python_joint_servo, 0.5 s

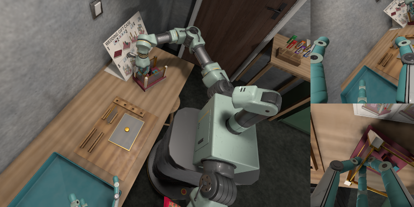R joints 102 60 -102 99 -116 105 -50, 485 -366 120, 0 4 -100, -58 -81 -3, 0, tips 0 -10 146, 5 4 146, -5 4 146. L joints 19 46 32 119 -103 87 -142, 458 337 322, 68 -73 -7, -73 -68 -10, 142, tips 0 82 147, 71 -41 147, -71 -41 147. Torso joints 282. Camera 332 302 928, 1 -50 -86, -96 -24 13
right.servo_j([1.782, 1.055, -1.772, 1.720, -2.022, 1.834, -0.877])
right.gripper.move(0.000)
right.move_thumb(0.000, -0.010, 0.146)
right.move_index(0.005, 0.004, 0.146)
right.move_middle(-0.005, 0.004, 0.146)
left.servo_j([0.331, 0.802, 0.561, 2.072, -1.792, 1.523, -2.482])
left.gripper.move(0.142)
left.move_thumb(0.000, 0.082, 0.147)
left.move_index(0.071, -0.041, 0.147)
left.move_middle(-0.071, -0.041, 0.147)
torso.move(0.282)

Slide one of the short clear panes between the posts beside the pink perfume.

right.servo_j([1.773, 1.055, -1.771, 1.721, -2.023, 1.824, -0.871])
right.gripper.move(0.003)
right.move_thumb(0.000, -0.012, 0.146)
right.move_index(0.007, 0.005, 0.146)
right.move_middle(-0.007, 0.005, 0.146)
left.servo_j([0.332, 0.802, 0.560, 2.072, -1.793, 1.523, -2.482])
